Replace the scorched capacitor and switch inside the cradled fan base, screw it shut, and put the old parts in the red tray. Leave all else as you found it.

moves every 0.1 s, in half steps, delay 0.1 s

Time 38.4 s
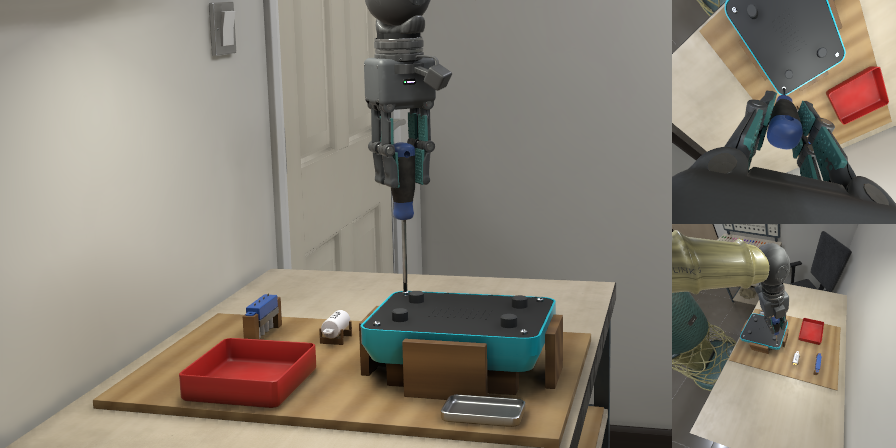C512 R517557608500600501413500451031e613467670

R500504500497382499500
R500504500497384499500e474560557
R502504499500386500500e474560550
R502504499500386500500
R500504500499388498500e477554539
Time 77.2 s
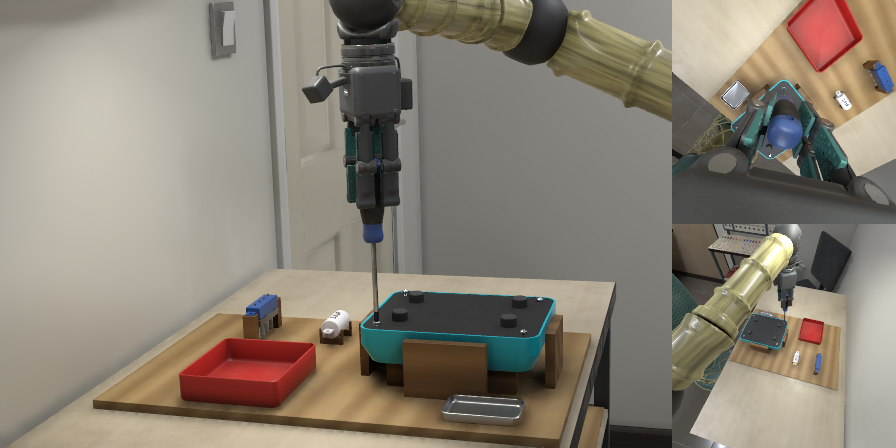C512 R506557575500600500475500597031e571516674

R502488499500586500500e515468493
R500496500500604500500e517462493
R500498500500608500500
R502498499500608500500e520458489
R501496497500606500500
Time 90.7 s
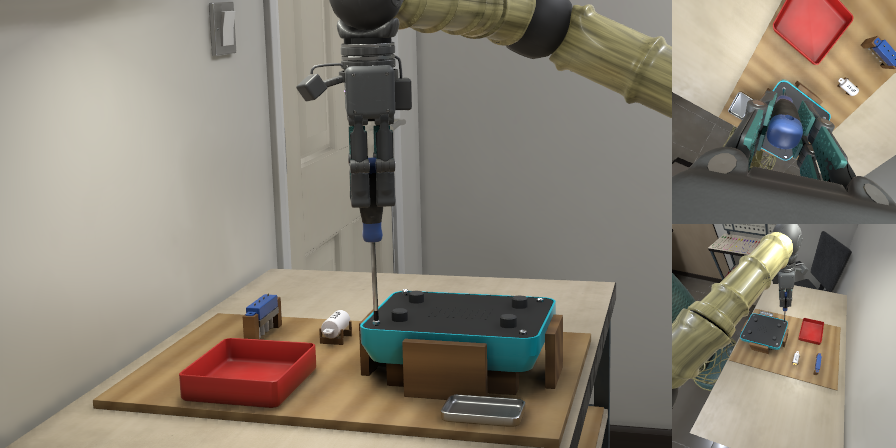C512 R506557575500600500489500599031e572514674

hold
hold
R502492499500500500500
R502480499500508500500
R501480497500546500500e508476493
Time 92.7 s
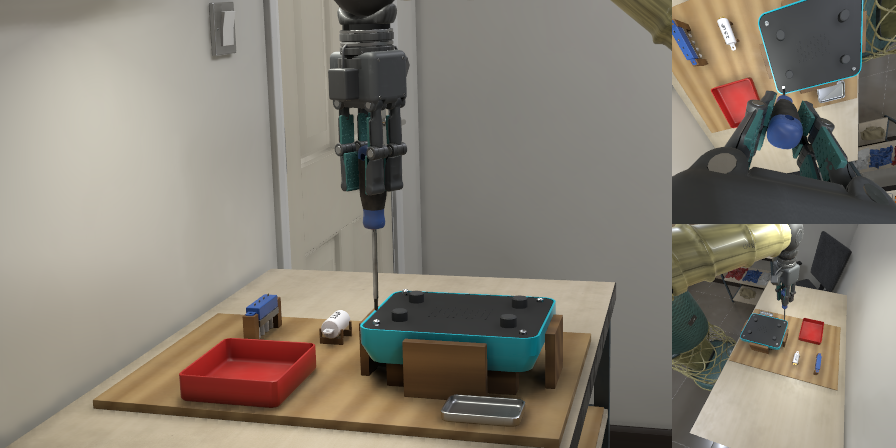C512 R506553575500600500556500417031e588482661

R502494499502616499500
R502496499502618499500e533448447
R499496498500618500500
R500496500500618500500e537452438
R500496500500618500500
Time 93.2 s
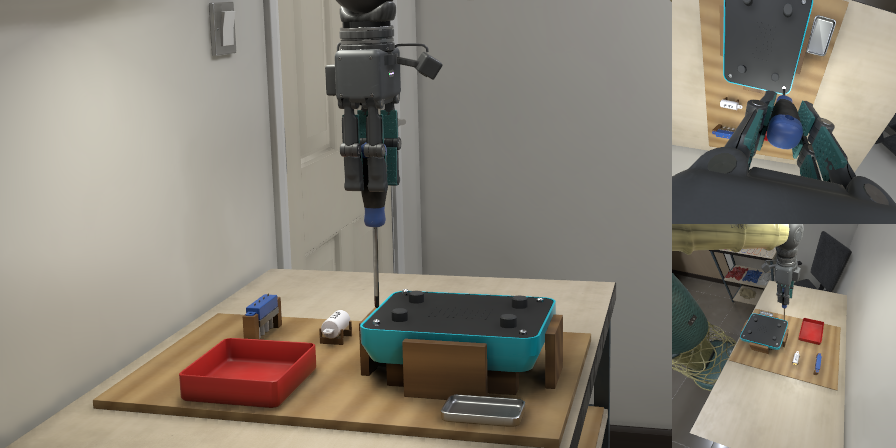C512 R506553575500600500462500407031e597468647

R502496499501618502500e537458427
R502496499503618501500
R500496500500618500500e536464415
R499494498500614500500
R500496500500576500500e521482443
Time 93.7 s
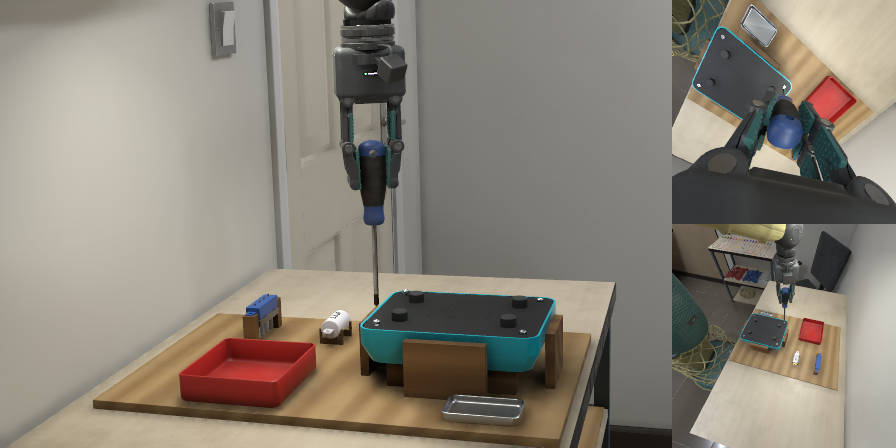C512 R506552575500600500400500505031e607457627

R500498500501530502500
hold
R501500502500500500500
hold
R499506498
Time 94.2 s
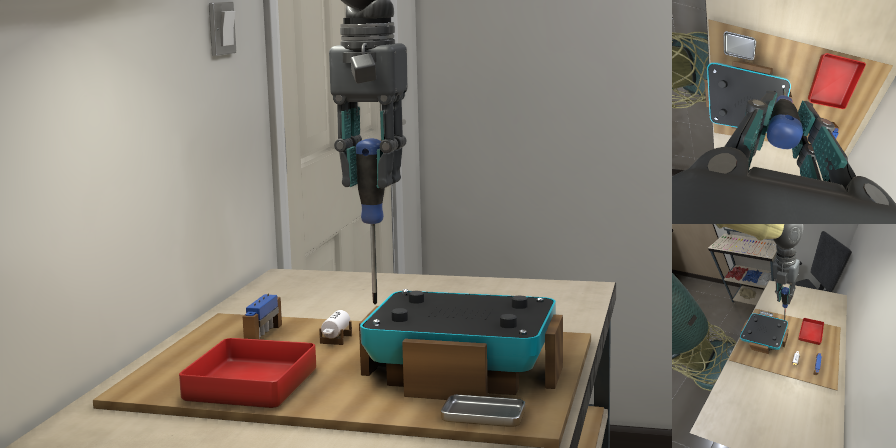C512 R506552575500600500408500539031e610454619

R498512501
R498518501
R500518500
R502516499
R502514499
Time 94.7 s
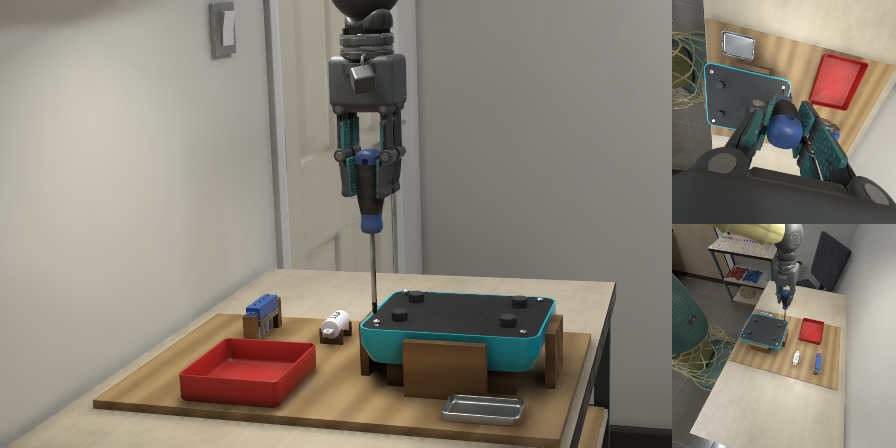C512 R506555575500600500408500539031e609455618

R500510500
R500508500500498500500
R500506500502460499500e484512535
R500506500502412499500
R498506501499388498500e464534589
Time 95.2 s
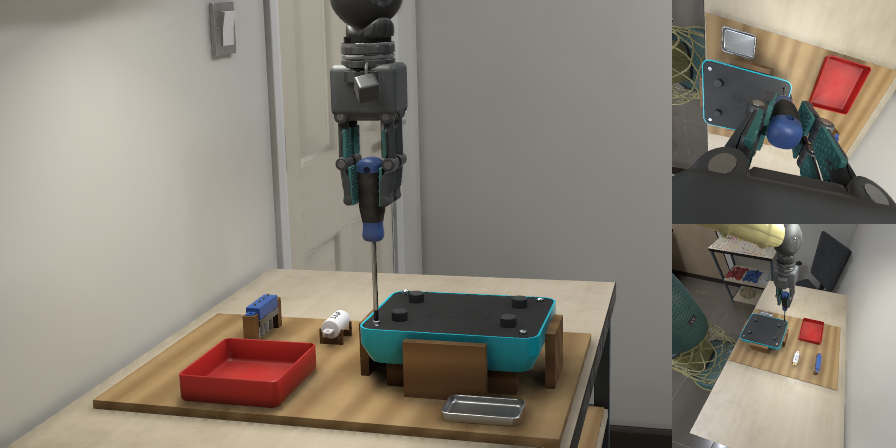C512 R506557574500600501404500527031e607456621

R498506501497380499500
R498504501497380499500e460544586
R499504498500382500500e461548580
R499504498500380500500
R500504500497380499500e462554571
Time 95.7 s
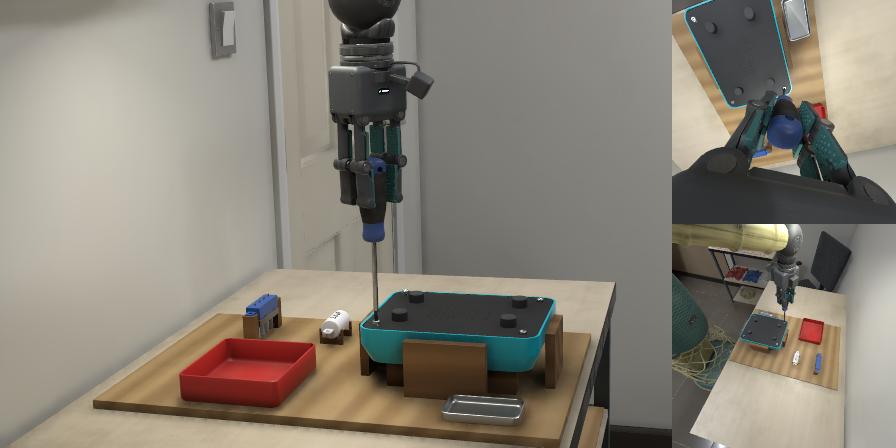C512 R505557575500600501423500436031e598466643

R502504499497382499500
R502504499497382499500e465558560
R502504499497382499500
R500504500497384499500e465558549
R500504500497388499500
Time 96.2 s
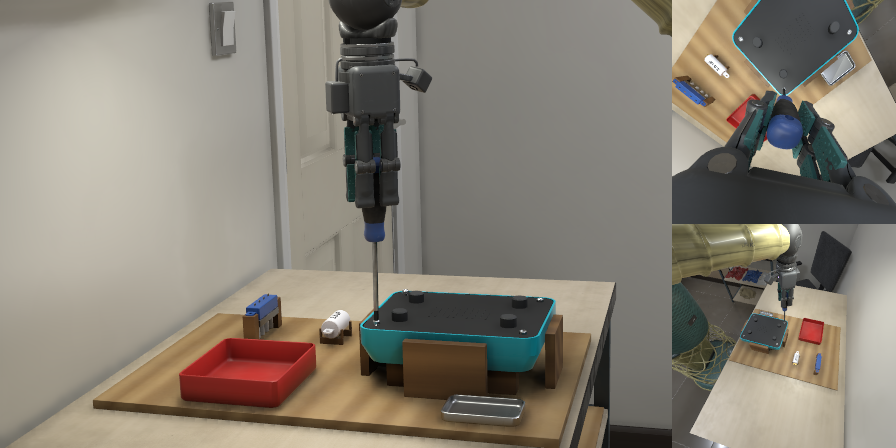C512 R506557575500600501535501406031e589480658

R500504500498386501500e470556539
R501504497498388501500
R500504500497390499500e472554530
R500504500499392498500
R500504500499392498500e474552523
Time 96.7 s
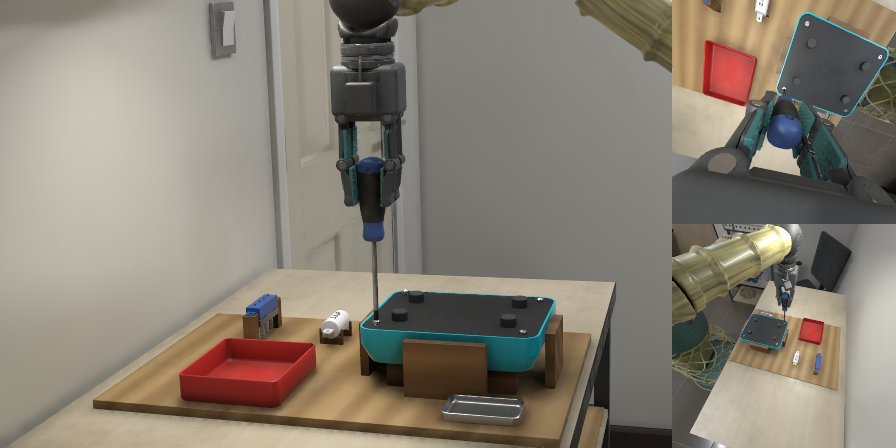C512 R506557575500600501599500483031e581493667

R501504497498392501500
R502504499497390499500e477550520
R500504500499392498500
R499504498499392498500e479548513
R501504497500392500500
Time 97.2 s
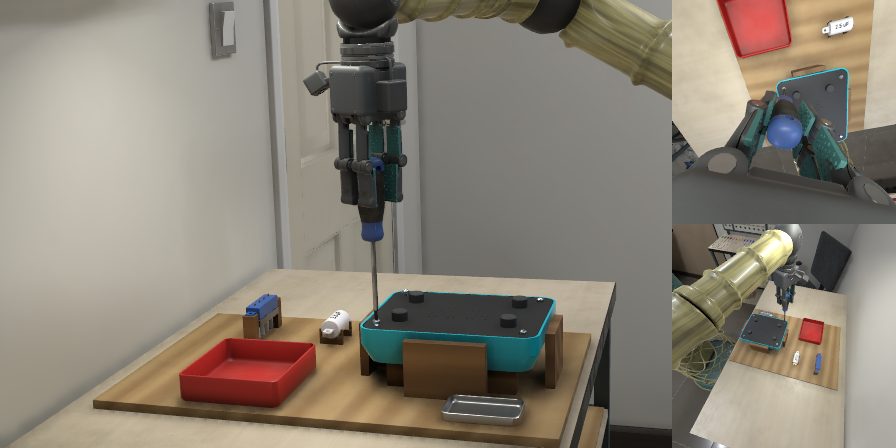C512 R505557575500600500566500575031e575505672

R502504499498390501500e480544511
R500504500497392499500
R500504500499420498500e485534507
R500504500499464498500
hold
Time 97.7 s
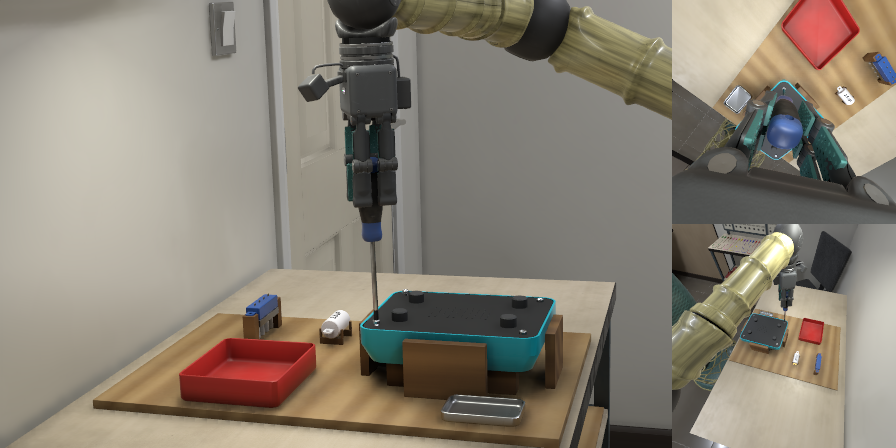C512 R505557575500600500479500598031e571515674

hold
R501502497
R501492497
R501480497500508500500
R502480499500546500500e509478495
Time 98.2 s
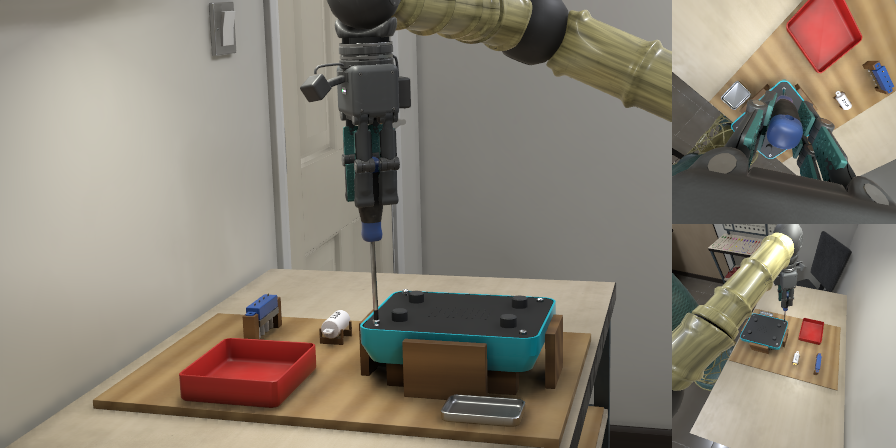C512 R505557575500600500475500597031e571516674

R502490499500586500500e515468493
R499498498500602500500e516462491
R499496498502606499500
R502496499502608499500e520458489
R502496499500608500500
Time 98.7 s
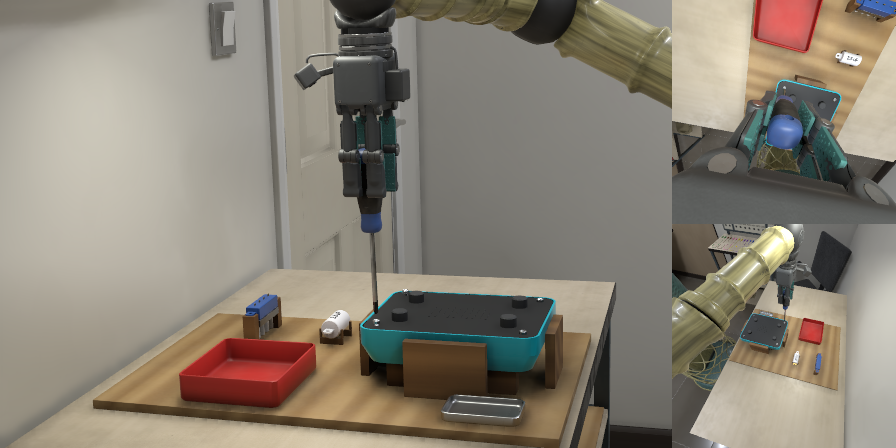C512 R505554575501600500546500589031e575506672

R500498500500608500500e522460489
R500496500500608500500
R500496500500608500500e522456483
R500494500500612500500
R500496500500612500500e524454476
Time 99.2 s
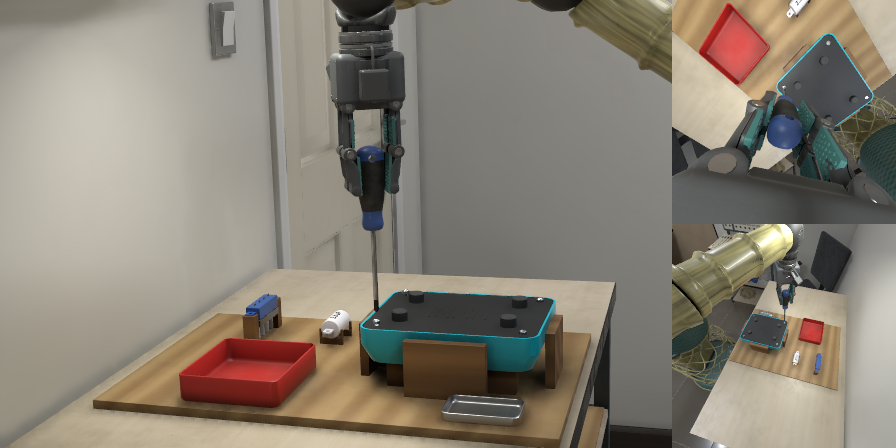C512 R506554575500600500600500507031e580495668

R499496498502612499500
R500498500502612499500e526452469
R502496499500612500500
R502496499500612500500e531452465
R500494500500616500500
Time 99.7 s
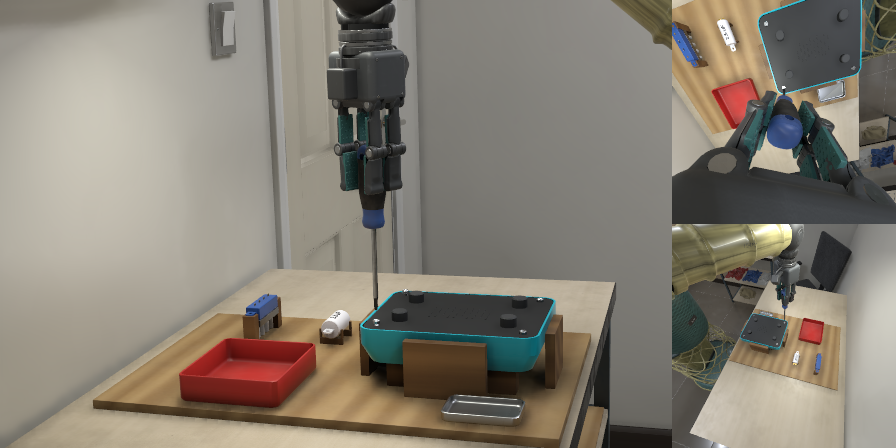C512 R506553575500600500555500417031e588482660

R500496500502618499500e533448452
R499496498502618499500
R500496500501618502500e534452443
R500496500501618502500
R502496499500618500500e537456431
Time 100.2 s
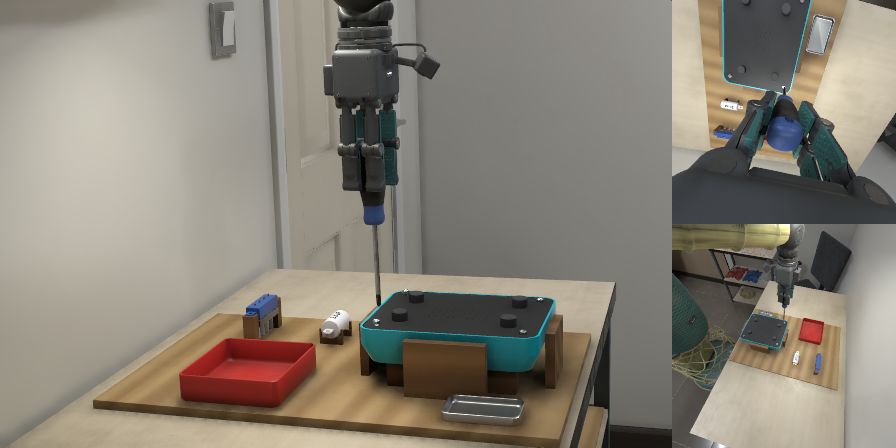C512 R505552575500600500450500413031e597468647

R502496499500616500500
R500496500500618500500e535460419
R500496500502618499500e534466416
R500496500502614499500
R500498500501574502500
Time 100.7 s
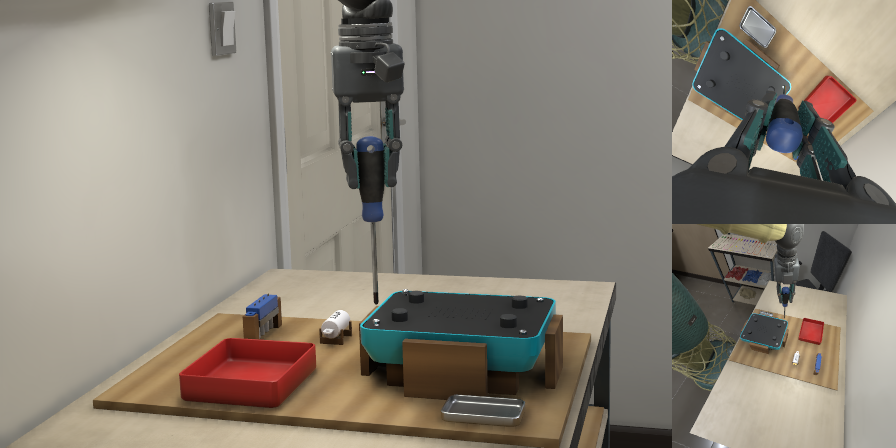C512 R506552575501600500400501506031e607457626

R500498500501526502500
hold
hold
R505506503e497502511
R509512508
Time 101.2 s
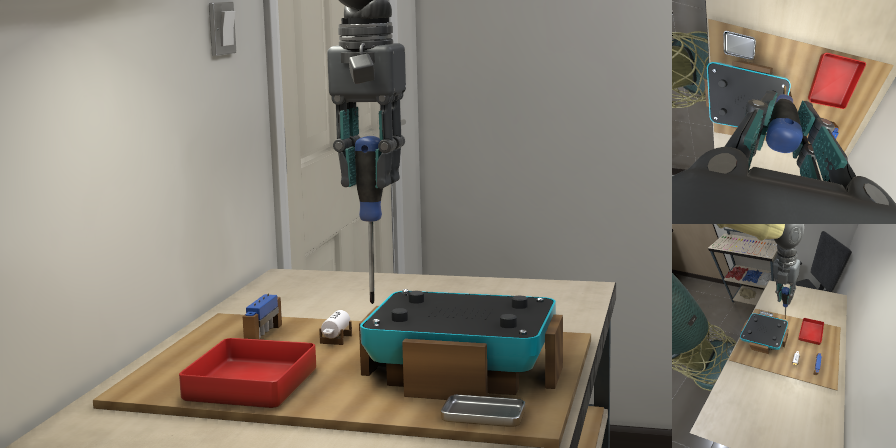C512 R505552575500600500408500539031e610454618

R507518508
R503518503
R501516497
R499512498
R500510500
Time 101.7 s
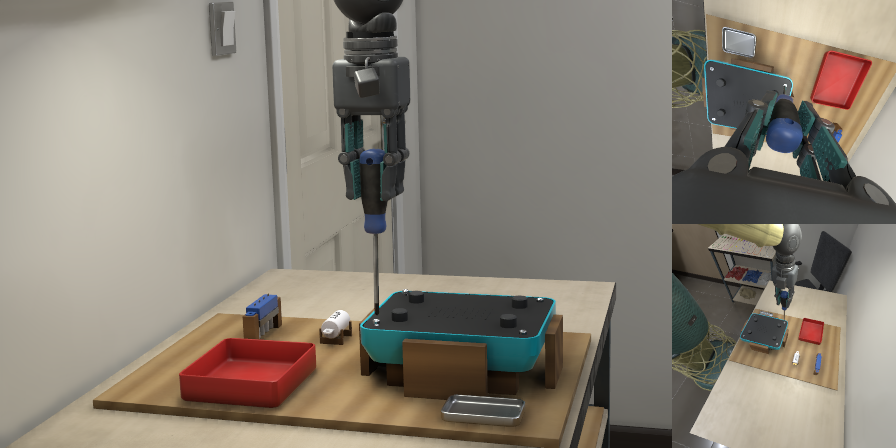C512 R507556576500600500408500538031e609455619

R501508502500492500500
R498504501500452500500e482514543
R494500500499406498500
R492500501499386496500e457538589
R491502499497384499500e455542590
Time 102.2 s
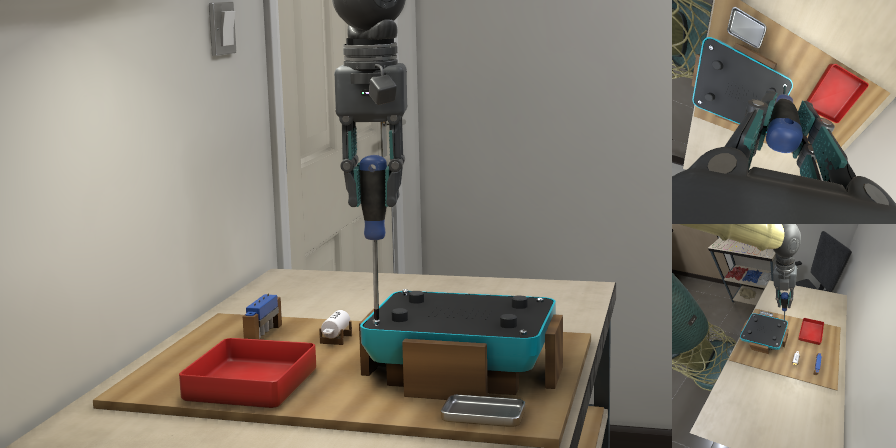C512 R506557576500600501400500503031e606458627

R494500496497382499500e459546581
R496500493499380498500e458550572
R498502492499382498500e460552565
R498502492497382499500e461552561
R502500493497382499500e464552558
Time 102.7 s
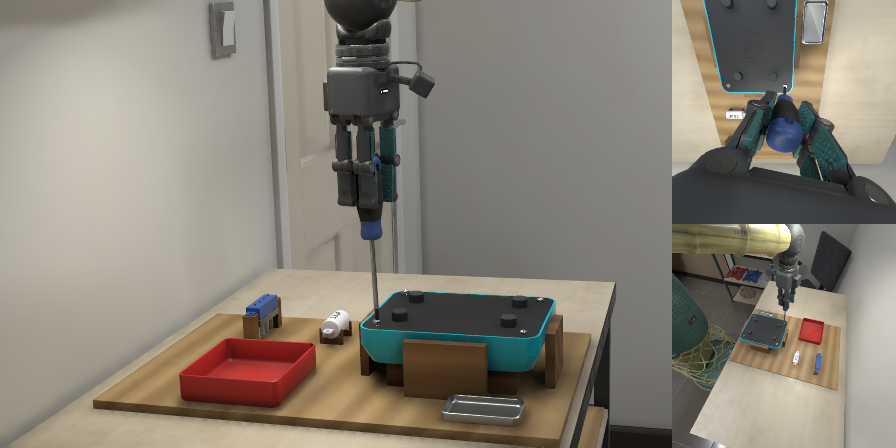C512 R504558575500600501453501412031e595470647

R502500493498382501500
R504500492498384501500e469554546
R504500494500388500500
R506502498500388500500e470552537
R506500498499388498500
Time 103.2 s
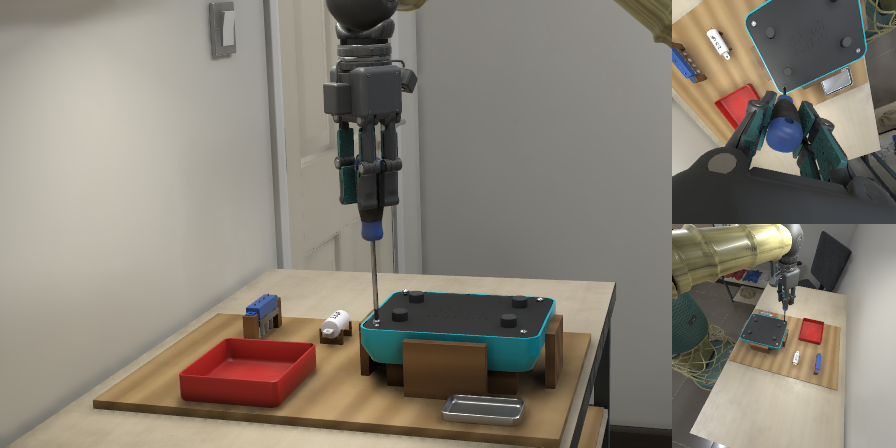C512 R505557574500600500558500418031e586483660

R504500499499386498500e472550530
R504500501500388500500
R503500501500390500500e477550526
R503500501500392500500
R503502501500392500500e478546517
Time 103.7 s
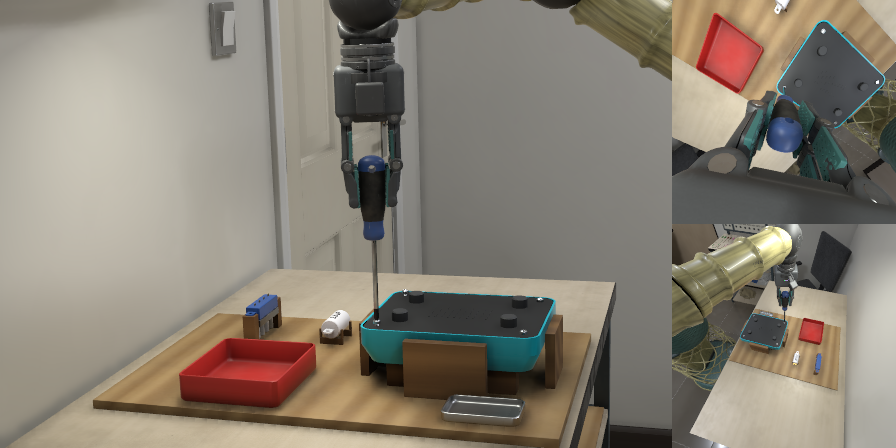C512 R506557574500600500599500510031e579497669

R503500501500392500500
R501500502500394500500e482542514
R501500502500394500500
R500502500500392500500e483542512
R501500502501392502500
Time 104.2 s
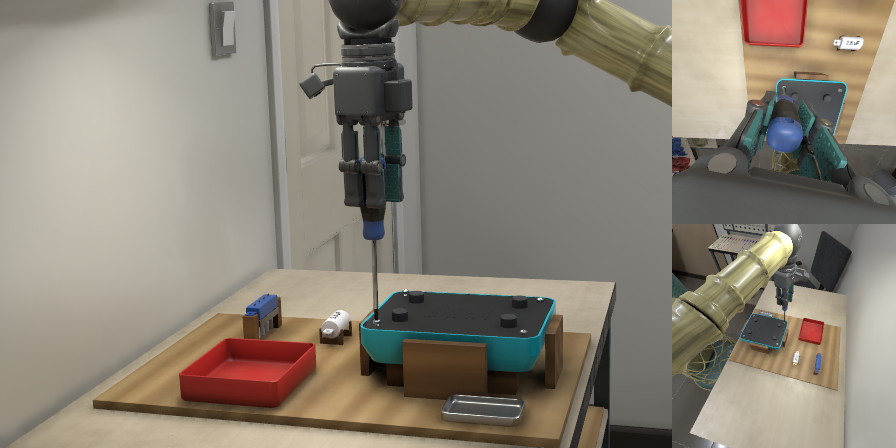C512 R506557575501600500544500590031e574508673

R501500502498398501500e484538509
R499500503498434501500
R498500501500474500500
hold
R501498497501500502500
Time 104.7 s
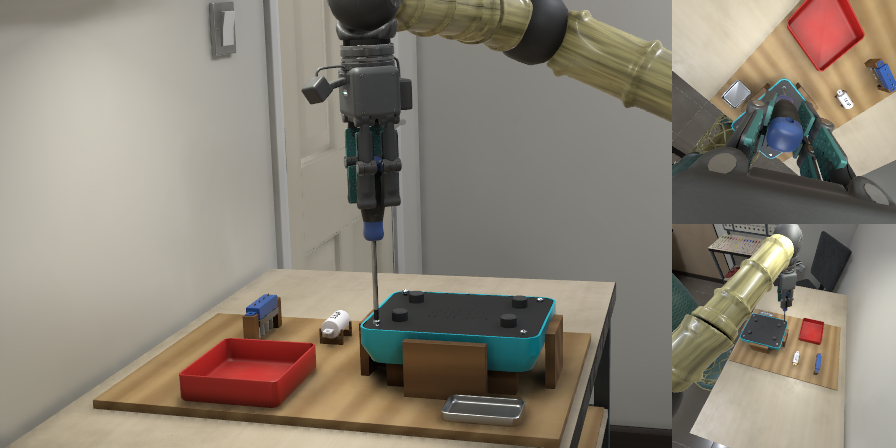C512 R506558576501600500475501597031e571516675

R502498499501496502500
R500492500498472501500e496510501
R500486500500440500500e492520501
R500484500500426500500e489520499
R502484499500426500500e491516499
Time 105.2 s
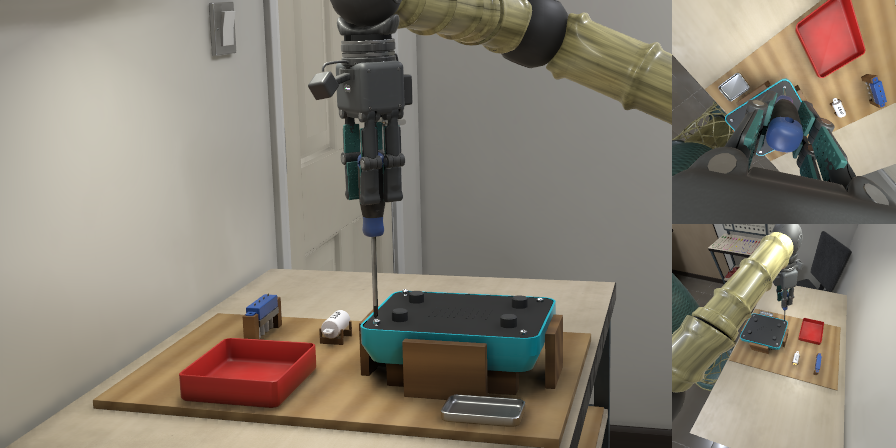C512 R506556575500600500454500589031e570518675

R511482503500452500500
R526480510500482500500
R545484523
R561492533500504500500e532498548
R571498538499528503500e544494559
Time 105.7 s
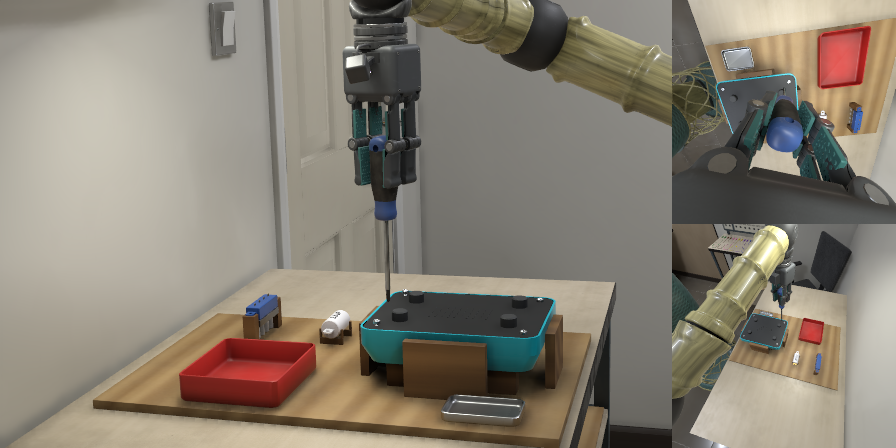C512 R510552577500600500425500567031e572518679

R574500541495560504500e559482567
R578498540494580506500e567472565
R581496535496588508500e571466557
R578498527499592509500e568458543
R576500522499592509500e565454532
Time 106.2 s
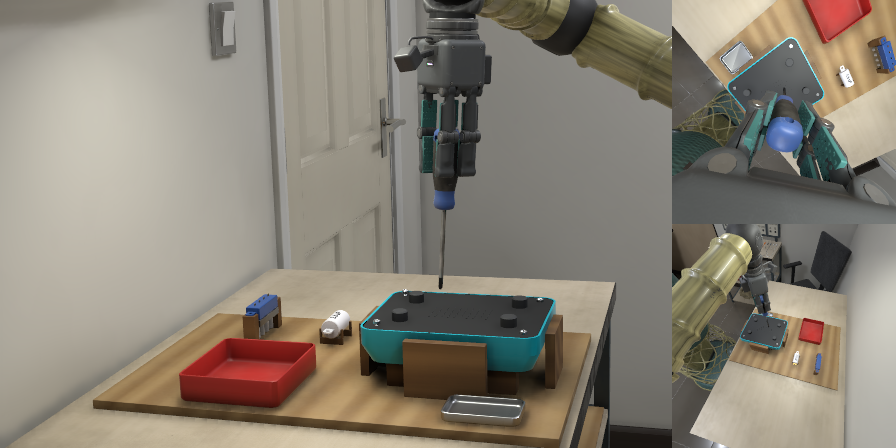C512 R532552589493600498471500596031e588513695

R574500516501592508500e561446518
R569500513503592510500e553440502
R564500509505594509500e546434487
R561502506507596508500e538432475
R556502503508596506500e532430462
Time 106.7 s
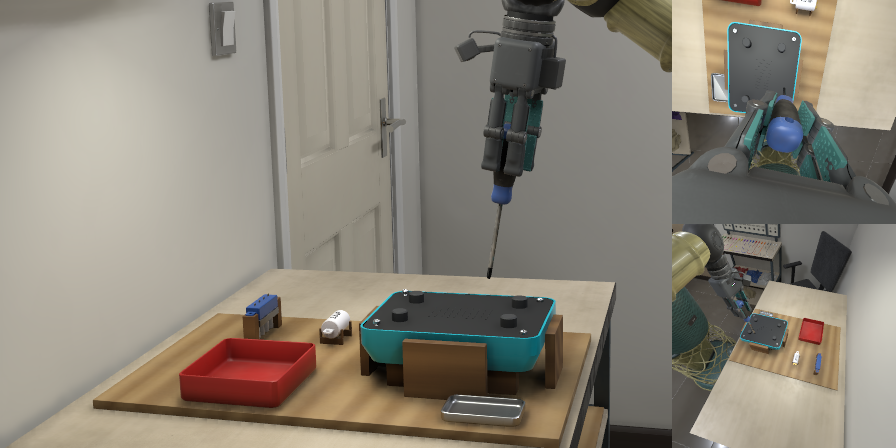C512 R551552593485598509555500583031e604498699

R548502506510598505500e528430455
R538502509513600502500e524434450
R531506513513602500500e520442452
R520512517513602500500e516454457
R505526522514600498500e502468461
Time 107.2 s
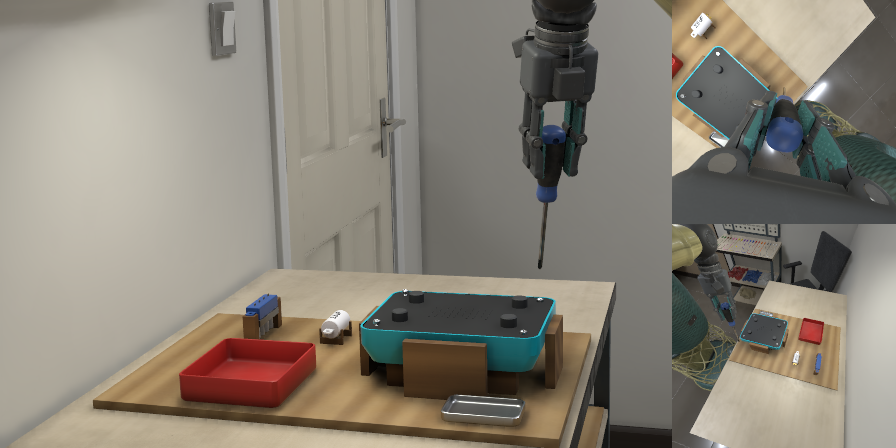C512 R564554596499596528600499505031e612480688

R491544524513600496500e491482467
R471554526513600494500e481494475
R461558529510600493500e476506485
R457562537508600491500e480516502
R461562548505602490500e490522520
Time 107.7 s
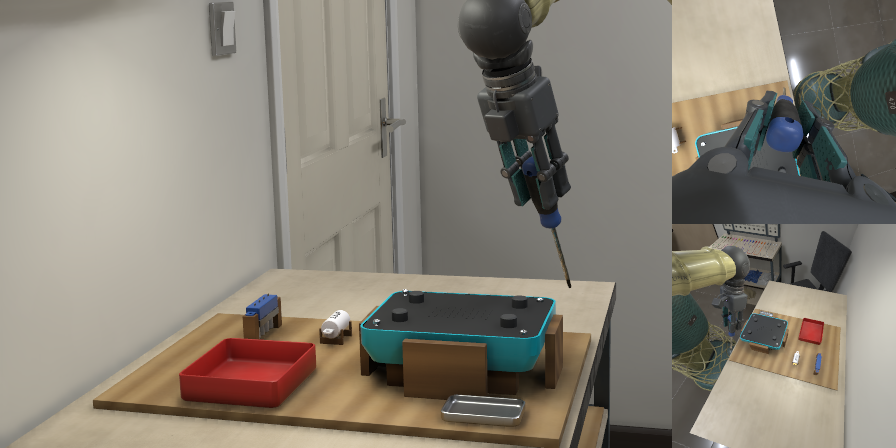C512 R561564602528592527570499428031e609476680

R470560558503600489500e505526541
R481556559503592491500e518528551
R491542551502574493500
R497526537501550496500
R501516516499526498500
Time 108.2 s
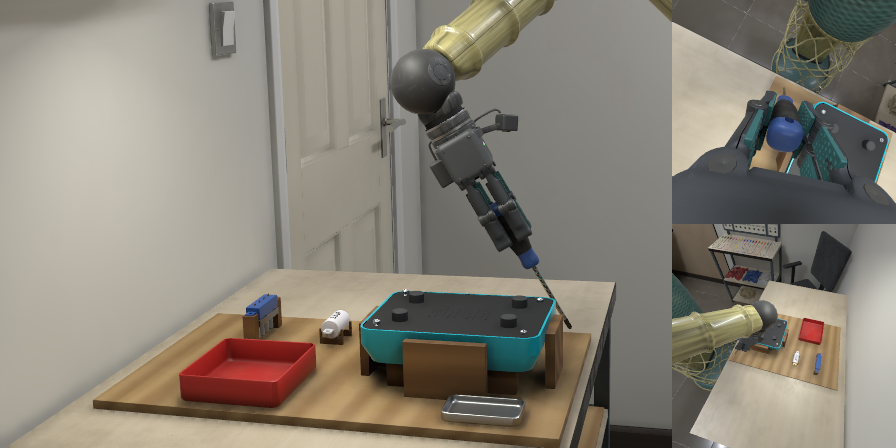C512 R553581617548587490480500402031e611483690

R497512503
R484516503504500505500
R471522507506500513500
R466530511507498523500e499498496
R466536511510498530500e506494498
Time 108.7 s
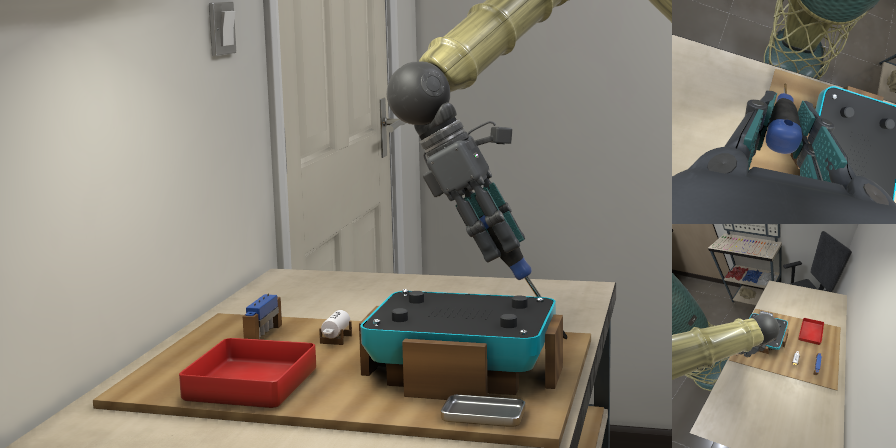C512 R549586620545588486468500405031e611484692

R473536509510500532500
R479536507510500532500
R481536506511498534500
R483538506510498532500
R482544504510500530500e504482480
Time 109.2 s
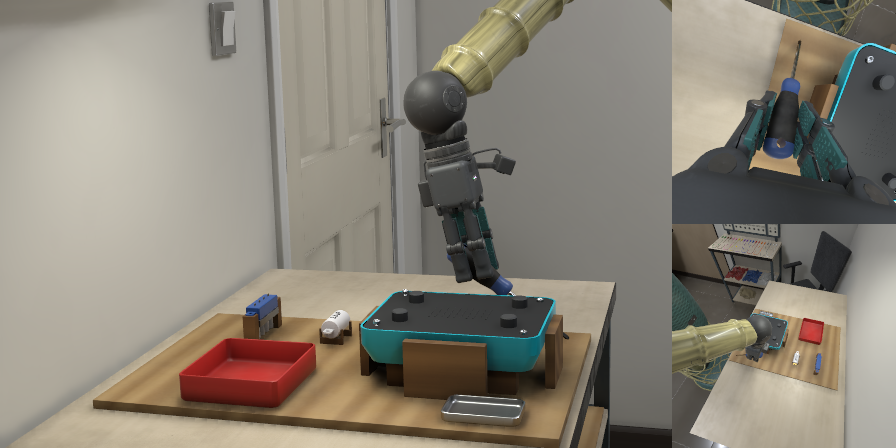C512 R541595623519598494469500405031e614480690

R480554504509500527500e491488480
R483558506506498517500e477500482
R487556504e470508486
R492550502e473512488
R496536501501500504500e480508492
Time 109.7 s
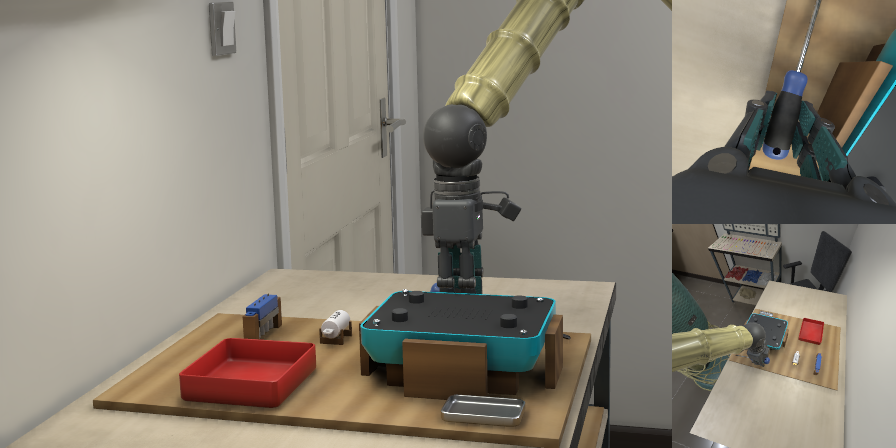C512 R537608624502600499469500405031e610480686

R500518500e490502495
R502506499e498498494
Re501496496
hold
R500498500500500500500
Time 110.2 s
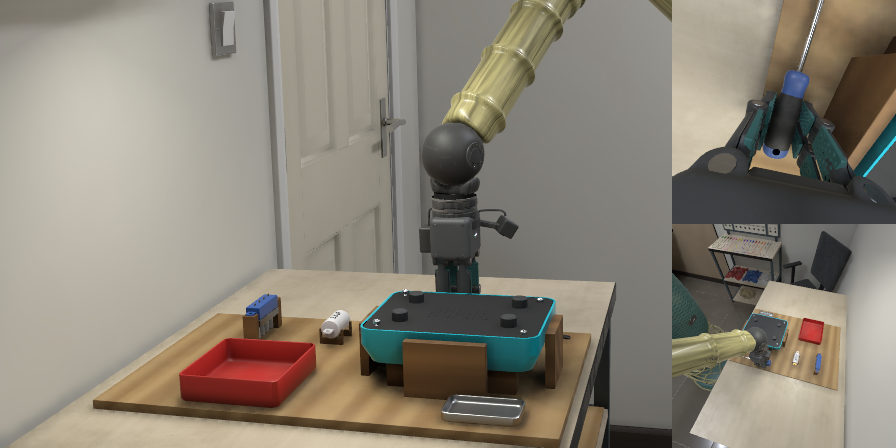C512 R536613624502600499468500405031e607481685

R500500500
hold
hold
hold
R499498498500500500518
hold
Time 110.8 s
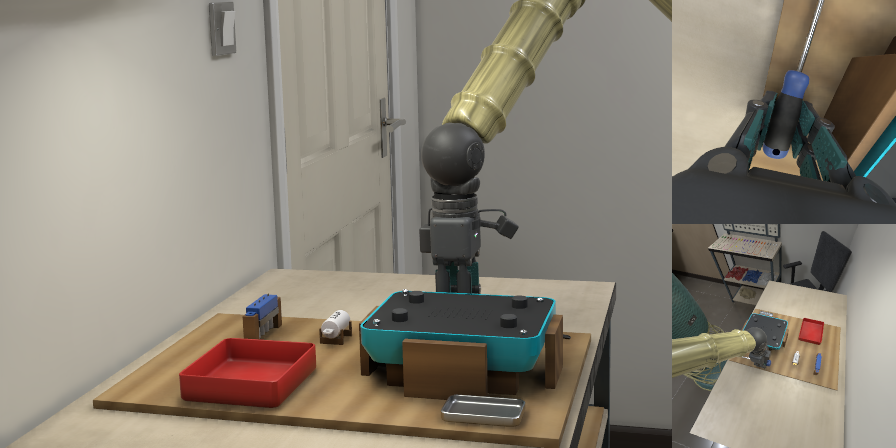C512 R536613624502600499468500405030e607481685

hold
R500500500
hold
hold
hold
